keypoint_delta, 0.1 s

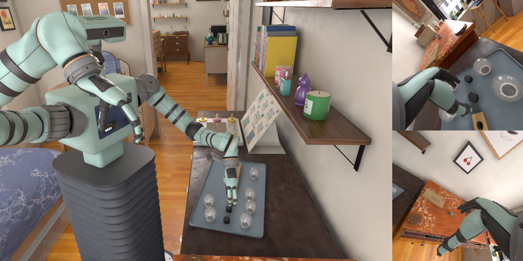R -155 220 460, 0 100 0, 88 0 -48, 81, tips 13 -10 103, 18 89 104, 3 90 105. L 109 646 766, 0 100 0, -9 0 100, 55, tips 13 -6 105, 18 -73 106, 3 -73 105. Base. Camera 713, -1 43 90, 100 2 0

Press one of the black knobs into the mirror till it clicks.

R500500501 L499507499498500503499499494t500500500i500501500 B500500500
